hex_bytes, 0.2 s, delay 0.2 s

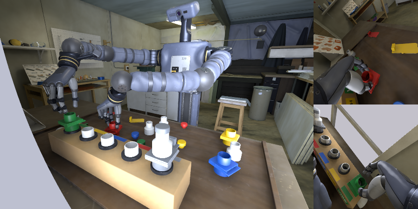R -298 149 460, 6 100 -2, -11 -1 -99, 46, tips 16 16 124, 24 77 126, 7 77 125, -10 41 61, -21 40 56. L -187 262 566, -1 100 1, 75 1 -66, 32, tips 15 -22 125, 24 -69 126, 6 -69 126, -10 -40 66, -21 -39 59. Base. Camera 321, 0 29 96, 100 0 0

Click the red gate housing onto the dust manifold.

7C06D87B17ECA0E93385F8008008008008008008008008008017FD8107FE7FF80F7FD80F7908027FB7B9DB98196D179B7EE8897D08008647C68008007D88047FA7E0800800800
